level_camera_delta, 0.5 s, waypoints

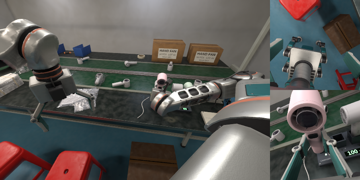R 152 419 581, 15 38 91, 97 13 -21, 32. L -233 330 276, 0 100 0, 81 0 58, 144. Camera 602, 0 59 81, 100 0 0

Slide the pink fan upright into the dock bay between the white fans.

R562529507513495469468 L500500500500500500500
